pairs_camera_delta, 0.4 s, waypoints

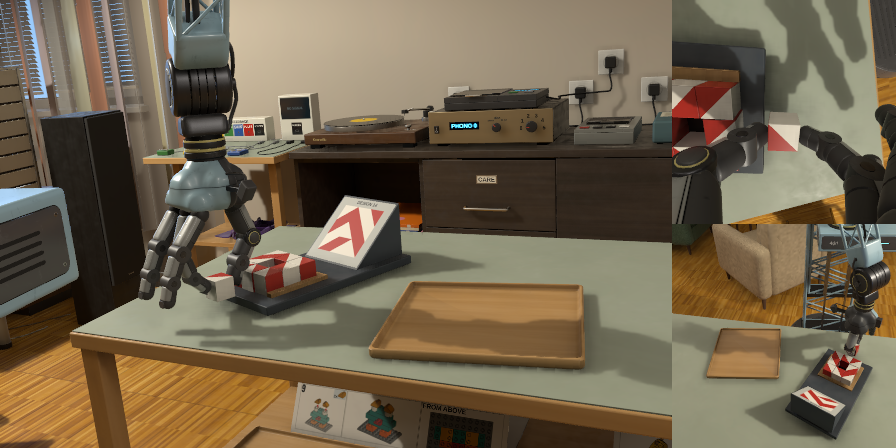R -176 76 1083, 6 97 23, -75 19 -64, 28, tips 0 -27 176, 30 100 173, 0 24 178, -30 100 174. Camera 380, -9 -97 -25

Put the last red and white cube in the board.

position x=+17 y=-3 z=+14 rotation rx=+0.1 ry=+0.1 rz=+0.0 grip=-15 thumb thumb_x=+0 thumb_y=+4 thumb_z=-1 index index_x=+0 index_y=+0 index_z=+0 middle middle_x=+0 middle_y=-6 middle_z=-1 ring ring_x=+0 ring_y=+0 ring_z=+0
